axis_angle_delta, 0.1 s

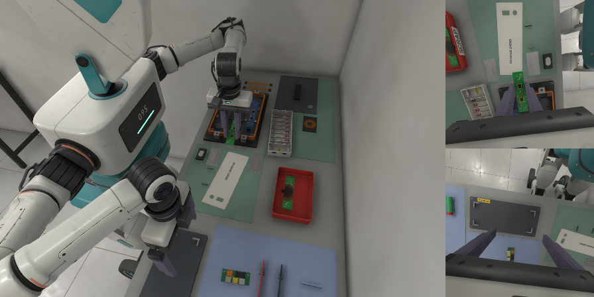R 343 -262 906, 0 1 -100, -3 100 1, 128. L 358 140 875, 1 -1 -100, -100 -2 -1, 27. Base. Camera 545 -468 1519, -23 62 -75, 96 28 -6

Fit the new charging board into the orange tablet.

right position: 0.0 0.0 0.0; rotation: -0.96 -0.26 -0.01 0.1
left position: -2.4 4.8 -0.2; rotation: 0.58 0.56 0.59 0.9; gripper: 0.0
base: 0.0 0.0 0.0
